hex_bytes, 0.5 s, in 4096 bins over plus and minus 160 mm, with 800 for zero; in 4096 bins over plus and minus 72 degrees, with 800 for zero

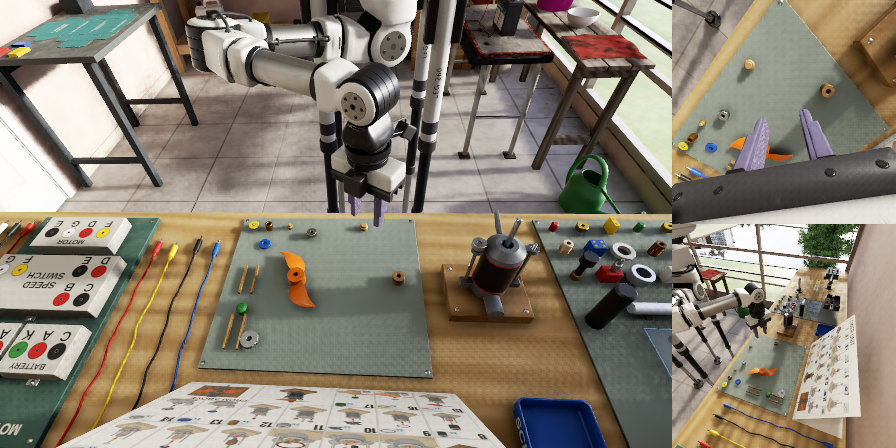R 29 451 432, 0 100 0, 81 0 -59, 37. Base. Camera 582, -4 74 67, 100 6 0

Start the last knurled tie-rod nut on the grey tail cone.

7964469D88017FC5D9A8B800800800
